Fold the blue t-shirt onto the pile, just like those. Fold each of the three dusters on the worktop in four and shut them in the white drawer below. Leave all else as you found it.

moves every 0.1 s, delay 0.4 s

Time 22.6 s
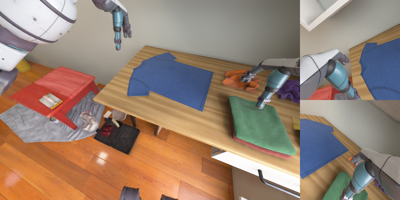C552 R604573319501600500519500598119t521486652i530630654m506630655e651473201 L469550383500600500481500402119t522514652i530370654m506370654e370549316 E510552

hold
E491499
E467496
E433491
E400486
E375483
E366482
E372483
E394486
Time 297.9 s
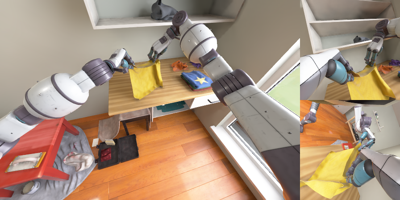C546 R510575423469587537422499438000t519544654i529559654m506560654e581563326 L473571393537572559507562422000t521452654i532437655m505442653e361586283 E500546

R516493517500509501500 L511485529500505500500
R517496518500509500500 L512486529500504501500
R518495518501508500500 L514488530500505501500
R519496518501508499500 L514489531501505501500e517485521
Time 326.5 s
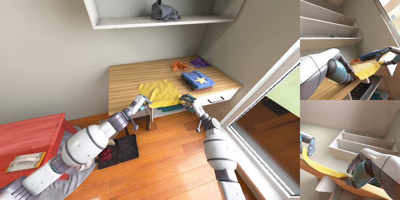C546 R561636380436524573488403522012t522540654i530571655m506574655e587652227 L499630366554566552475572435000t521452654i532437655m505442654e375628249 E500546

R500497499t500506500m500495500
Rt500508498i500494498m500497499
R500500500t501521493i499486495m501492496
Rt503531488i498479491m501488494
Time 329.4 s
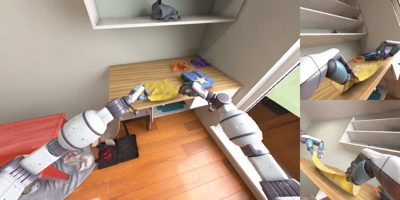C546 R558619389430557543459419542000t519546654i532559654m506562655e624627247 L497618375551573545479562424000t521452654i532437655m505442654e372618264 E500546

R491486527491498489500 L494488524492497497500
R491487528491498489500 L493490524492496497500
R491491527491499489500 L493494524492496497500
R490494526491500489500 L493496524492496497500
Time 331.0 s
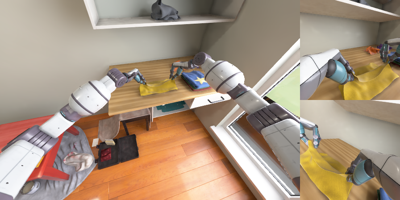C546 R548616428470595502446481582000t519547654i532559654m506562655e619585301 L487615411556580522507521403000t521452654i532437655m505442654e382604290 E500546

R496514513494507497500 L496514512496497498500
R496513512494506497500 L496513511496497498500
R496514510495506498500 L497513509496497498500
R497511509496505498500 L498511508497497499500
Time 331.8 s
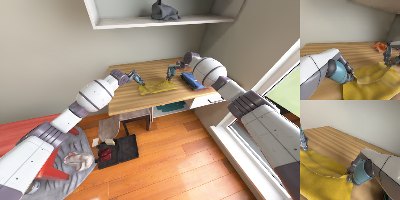C546 R544627440476596489463502593000t519547654i532559654m506562655e602579314 L484626422559579516517507402000t521452654i532437655m505442654e389605295 E500546

hold
hold
hold
R500500501500500501500t506531487i497483492m501491494 L499500501t504468487i496520491m501506496
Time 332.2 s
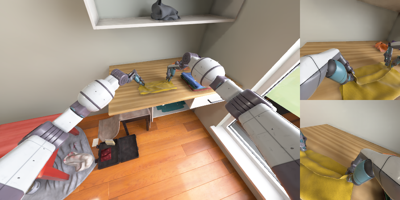C546 R544628441477597488464503593000t519547654i532559654m506562655e600579315 L484627423559579515518505402000t521452654i532437655m505442654e390605296 E500546

R500501501501500502500t504517493i498496497m500501497 L499501502501500501500t502483493i497507497m501496499
R500502502501500503500t503496498i499515501m500515499 L499502504502500502500t501506498i498489500m500481501
R500502503501500503500t503482500i500522500m500522501 L500502504502500502500t500518499i498484499m500476501
R499501504501501503500t503479501i500524500m500519501 L500501504t501521500i498480500m501481501
R499500503502501502500t501486501i500515500 L500501504501499502500t500514501i499484500m501488501
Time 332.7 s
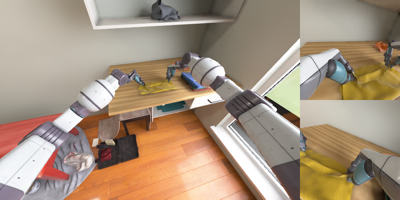C546 R544628441477596488464503593000t519547654i531559654m506562655e600579315 L484627423559579515518505402000t521452654i533437655m505442654e390605296 E500546

R499500503502500502500t500496500i500506500 L499501505502499502500i499492500m500495500
R499500504501500502500 L500501505502500502500i500498500
R498501504501500503500i500499500 L500501505
R498501504502500503500 L500500506501500502500t500499500
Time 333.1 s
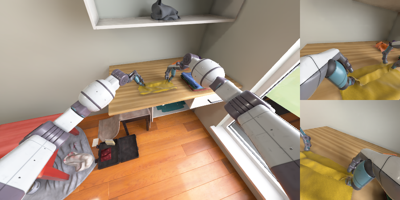C546 R544629442473596490465500594028t521534653i530581654m506583655e599580314 L484628424558580517518508402026t521466653i530421655m505418654e391605296 E500546

R499501504 L500500506502500502500
R499500505501500502500 L500500505502500502500
R498500505502500503500 L499501505502499502500
R497501504503500504500 L499500506503499502500
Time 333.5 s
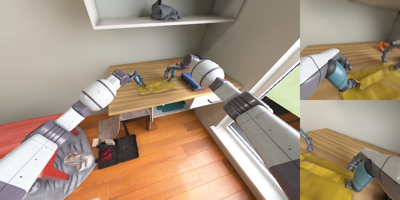C546 R543629443470595492465497594037t521529653i530587654m506586654e598581315 L484628427555581519518511402037t521471653i529414655m506414654e392605297 E500546

R497500504505500504500 L501500507505500502500
R497499505506500505500 L502500507506500502500
R495499505506500505500 L503500508506500502500
R494499505506500505500 L504499509506499502500
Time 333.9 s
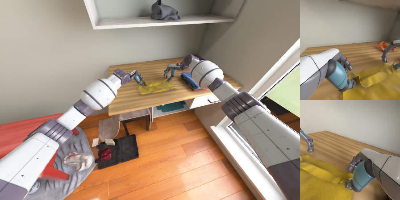C546 R543629445466594494465494593036t521529653i530586654m506586654e597582315 L483628429553582521518514403036t521470653i529414655m506414654e394605298 E500546

R493499506507500505500 L504499509507499502500
R493499506507500505500 L504500509507499503500
R492498506507500505500 L504499510507500503500
R492499505506499504500 L505498510506500502500e507501504
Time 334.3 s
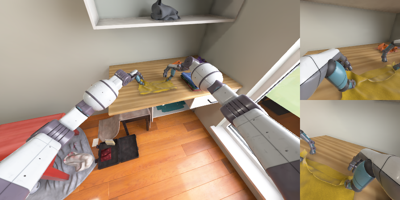C546 R541629448460592501465484592036t521529653i530586654m506587654e596585314 L484628432551582528518521404036t521470653i529414655m506414654e395606299 E500546

R494500504504500503500 L504499506
hold
L500500500
hold
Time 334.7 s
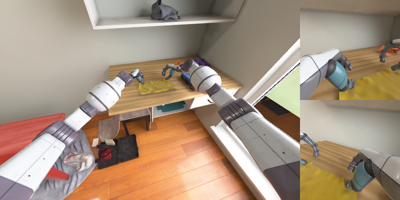C546 R537628451454588509466473590036t521529653i530586654m506587654e595589312 L486628437548580536517531407036t521470653i529414655m506414654e399608299 E500546

hold
hold
L499501501
hold
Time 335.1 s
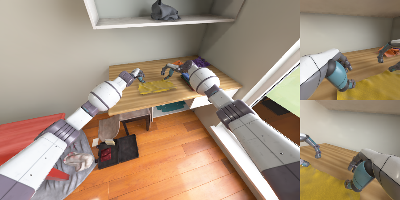C546 R536627452452587512467469589036t521529653i530586654m506587654e594591312 L487627438547580538517534407036t521470653i529414655m506414654e400608300 E500546

hold
hold
R503491493501500499500t500498500i500502500m500502500e515498495 L500495500500502501500t500503500i500497500m500497500
R505482487502501499500e528499488 L501489500499504502500t500505500i500495500m500495500
R508477482503502499500 L502483500498506502500
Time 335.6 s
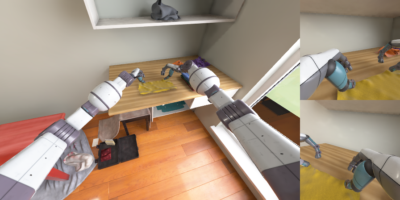C546 R536627452452587512467469589036t521529653i530586654m506587654e594591312 L486627439547580538517534407036t521470653i529414655m506414654e400608300 E500546

R508478479503503499500 L503482499497506502500
R510478479503503499500 L502483500497507502500
R511478478503502499500 L502485500497507502500
R512481476504502499500 L502488500497508503500
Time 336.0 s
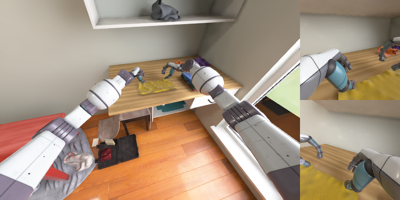C546 R537622448453587515468468589040t521528653i530588654m506588654e600590309 L487624438547581536513533407043t521474653i530410655m505410654e399605301 E500546

R514485473504502499500 L504492499498509503500e494479509
R517488471505502499500 L504493499499509503500
R520489470505503499500 L504495499500509503500
R523491468505503498500 L504498499500510504500
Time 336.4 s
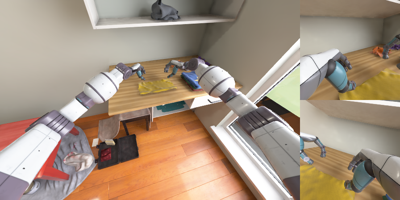C546 R541613439456587521471464589040t521528653i530588654m506588654e613590302 L487618438547584528503530405046t521475653i530409655m505409654e396598305 E500546

R526492466505502498500e536497464 L504497500500510504500
R530492465506502499500e536495461 L504497500500510504500
R532493465506503499500e535495459 L505496499501510504500
R533494465506503499500 L506496499501511504500
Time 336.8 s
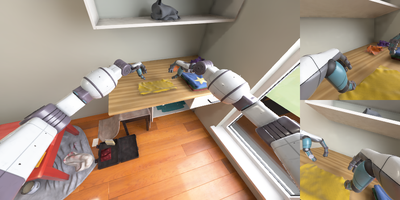C546 R549609428459586530474458587040t521528653i530588654m506588654e626592290 L489616437546586521490529405046t521475653i530409655m506409654e394590308 E500546

R534496466506503498500 L506498499500511504500
R535498468506503498500 L506496500500511504500
R536501470506503499500 L507498499500511504500
R538503472506503499500 L508497499500511504500
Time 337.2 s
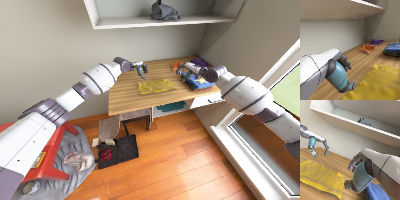C546 R561605413463584539477451584040t521528653i530588654m506588654e641590274 L491615437543589515474529408046t521475653i530409655m506409654e395585311 E500546

R540505473506504499500 L507498499500511504500
R543508474506504499500 L507498499501511504500
R544511474505503500500 L508498499501511504500
R544512476505503500500e516484460 L508498499500511505500
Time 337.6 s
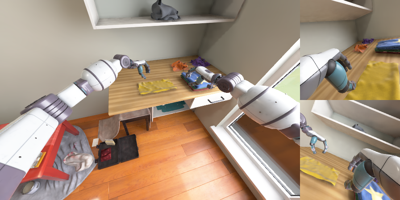C546 R576604400467581549479444580040t521528653i530588654m506588654e653587256 L493614436540591509458527413046t521475653i530409655m506409654e398582314 E500546

R543513479506504499500e512487464 L508498500500511505500
R541514481506504499500e508493467 L508499500500510504500
R540515483505503499500 L507499500500509504500
R539516485505503500500 L508499499500510504500
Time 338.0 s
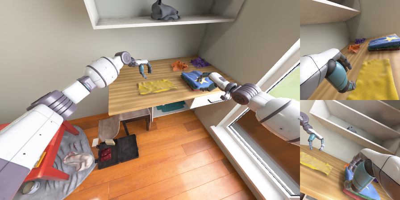C546 R593607389471577557483437576040t521528653i530588654m506588654e661582237 L496613436535594505443525421046t521475653i530409655m506409654e402580317 E500546

R540517487506504499500 L508499499501511504500e516490509
R540519489506504499500 L509499500501511504500
R537519491506504499500 L509498500500510504500
R534521494506504500500 L509500499500510504500
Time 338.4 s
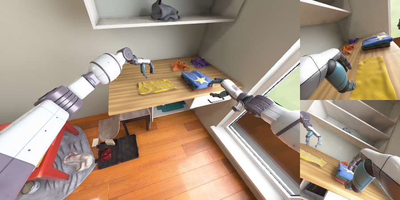C546 R610612382475572564485431571040t521528653i530588654m506588654e664579223 L499613435529596500431521431046t521475653i530409655m506409654e409577321 E500546

R532523495506504500500 L509500500500510504500
R531525496506504499500 L509499500500510504500
R529526496506504499500 L510499499500509504500
R527529497506504500500 L509500499501509504500
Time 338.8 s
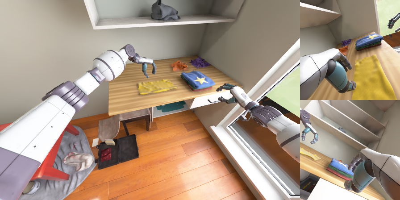C546 R626620378479566572488425565040t521528653i530588654m506588654e662587212 L502613435524597497420518442046t521475653i530409655m506409654e416574324 E500546

R526529498506503500500 L509500500501508504500
R524530499506503500500e481530501 L509499500500508504500
R522530499506503499500e480529503 L508500500500508504500
R520530500505503499500 L508500499500508503500
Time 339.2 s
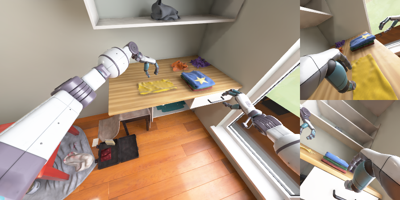C546 R638630376483560578491420559040t521528653i530588654m506588654e656597208 L506613434518598495412513454046t521475653i530409655m506409654e424570327 E500546

R519527502505503500500 L507499499500507503500
R517527502504503500500 L507500499500506503500
R515525502504503500500 L507500500501506503500
R511518502 L505500500500505502500
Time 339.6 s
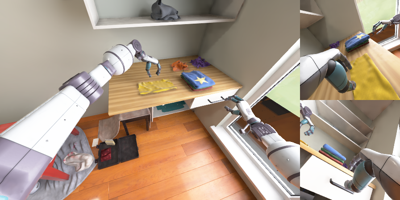C546 R649642376486553584492415552040t521527653i530588654m506588654e649609208 L509613434512599494407509465046t521475653i530409655m506409654e432567330 E500546

R505510501501501500500
hold
hold
hold
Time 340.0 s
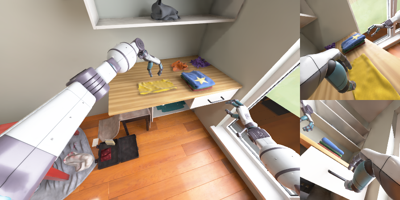C546 R656652377489547587494412547040t521527653i530588654m506588654e643617212 L512613434508600494404506474046t521475653i530409655m506409654e440563331 E500546

hold
hold
R501500500 L501500500
hold
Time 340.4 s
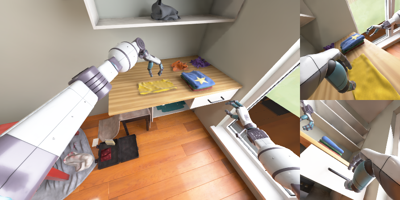C546 R656653377489547588494412547040t521527653i530588654m506588654e641618214 L512612434507599493403505475046t521475653i530409655m506409654e443562331 E500546

hold
hold
R498502505500499500500
R496504510501498500500
R495505515501497500500
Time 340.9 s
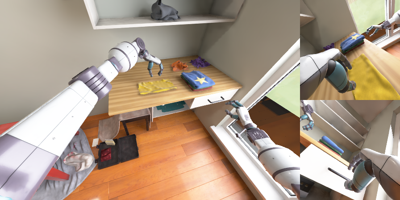C546 R657653377489547588494412547040t521527653i530588654m506588654e641618214 L512612434507599493403505474046t521475653i530409655m506409654e443562331 E500546

R494506517500496500500
R493506519500496500500
R493506520501496500500
R493506521
R494505521500498500500
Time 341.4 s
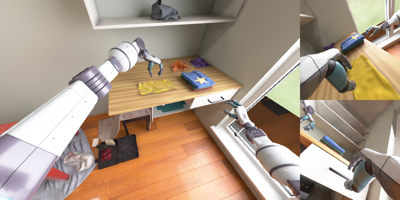C546 R655655380487546588493411546040t521527653i530588654m506588654e641618218 L512612434507599493403505474046t521475653i530409655m506409654e443562331 E500546

R494505520
R495504519
R495504517
R496502514
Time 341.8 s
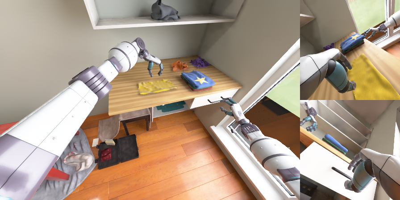C546 R653657389483545588491411544040t521527653i530588654m506588654e639618229 L512612434507600493403505474046t521475653i530409655m506409654e443562331 E500546

R497501508
hold
hold
hold
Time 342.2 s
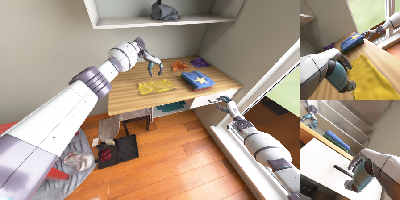C546 R650659397482545587491411544040t521527653i530588654m506588654e637619238 L512612434507599493403505474046t521475653i530409655m506409654e443562331 E500546

hold
Rt500502500i500499500m500499500
Rt500505500i500496500m500495500
Rt500505500
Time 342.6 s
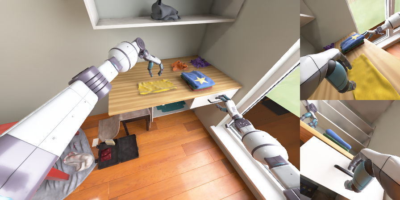C546 R650659399482546587491411545040t521527653i530588654m506588654e636619240 L512612434507599493403505474046t521475653i530409655m506409654e443562331 E500546

Rt500505500i500496500m500495500
Rt500504500i500496500m500495500
Rt500504500i500496500m500495500
Rt500504500i500496500m500495500
Rt500504500i500496500m500495500
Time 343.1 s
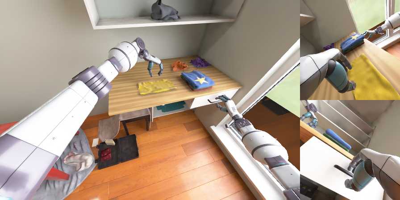C546 R650659399482546587491411545032t521532653i530584654m506584654e636619240 L512612434507599493403505474046t521475653i530409655m506409654e443562331 E500546

Rt500504500i500496500m500495500
Rt500504500i500496500m500495500
Rt500504500i500496500m500495500
Rt500504500i500495500m500500499
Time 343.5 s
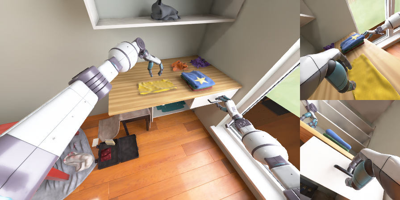C546 R650659399482546587491411545021t522537653i530579654m506578654e636619240 L512612434507599493403505475046t521475653i530409655m506409654e443562331 E500546

Rt499504500i500495500m500501499
Rt499504500i500495500
Rt500502500i500500499
Rt501509497i500493497m500497499
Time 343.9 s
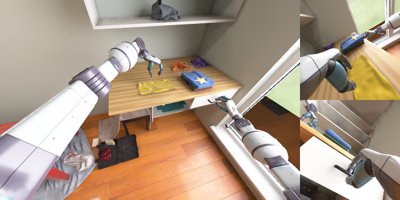C546 R650659399482545587491411544011t522542653i530574655m506573655e636619240 L512612434507599493403505474046t521475653i530409655m506409654e443562331 E500546

Rt502520492i499486494m500493497
Rt503527488i499480492m500490496
Rt503526489
hold
Rt503522491i500487495
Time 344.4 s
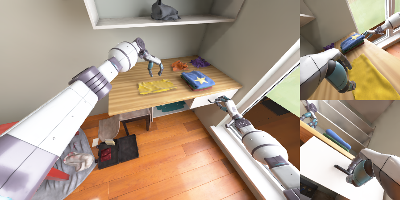C546 R650659399482546587491411545008t521545653i530572654m506574654e636619240 L512613434507599493403505474046t521475653i530409655m506409654e443562331 E500546

Rm501499500
Rt503522491
Ri499488495
Rt503523491
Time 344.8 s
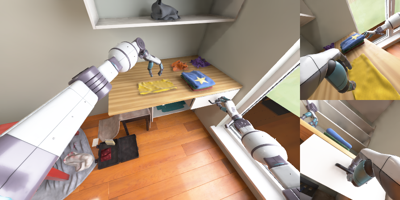C546 R650660398482546587491411545000t521551651i530564652m506566651e635620240 L512613434507599493403505474046t521475653i530409655m506409654e443562331 E500546

hold
Rt503524490i498487494m500499500
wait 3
Rt504525490
hold
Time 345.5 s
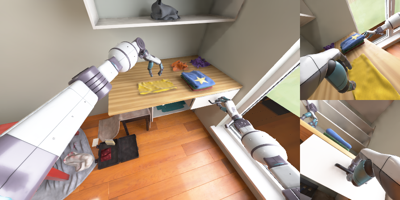C546 R649660398482545587491411544000t522550652i529563652m507566652e635620240 L512613434507599493403505474046t521475653i530409655m506409654e442562331 E500546

hold
R502495496m500497499
R503496491
R505496485
R506496481
R507496478501500500500i501486494
R507496477
R507496476
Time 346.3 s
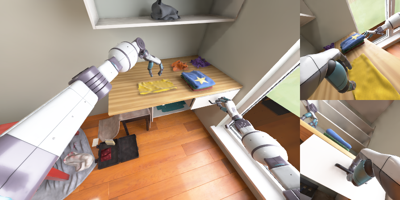C546 R650660397482545587491411544000t521550652i528564652m507565652e635620239 L512613434507599493403505474046t521475653i530409655m506409654e443562331 E500546

R507496475
R507496474500500500500
R508496472
R508497472
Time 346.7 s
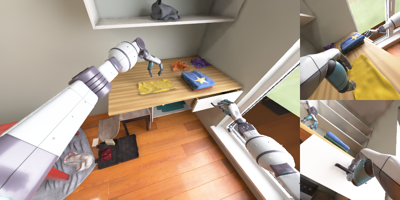C546 R652660390482545588491411544000t522551652i530564653m507565652e637620232 L512613434507599493403505474046t521475653i530409655m506409654e443562331 E500546

R508497471
R508497472
R508497471
R508497472
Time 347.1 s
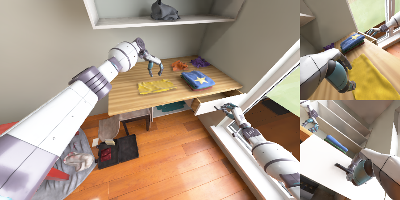C546 R654660380482545588491411544000t522551652i531564653m507565652e640619222 L512613434507599493403505474046t521475653i530409655m506409654e443562331 E500546

R508497472
R508497473
R508497473
R507497474
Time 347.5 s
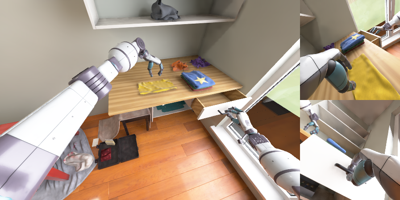C546 R657660369482545588491411544000t522551652i531564653m507565652e642617213 L512613434507599493403505474046t521475653i530409655m506409654e443562331 E500546

R507498475
R507498477
R506498478
R506498480
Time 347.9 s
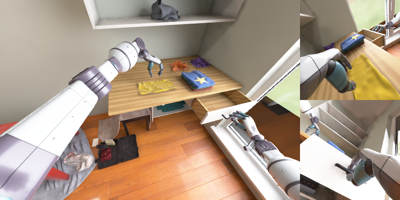C546 R660660359482545588491411544000t522551652i531564653m507565652e644614204 L512613434507599493403505474046t521475653i530409655m506409654e443562331 E500546

R505498482
R504498487
hold
R501498497
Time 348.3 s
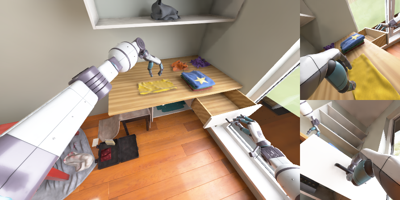C546 R662661350482545588491410544000t522551652i531564653m507565652e645612197 L512613434507599493403505474046t521475653i530409655m506409654e443562331 E500546

hold
hold
R501498496
R502498494
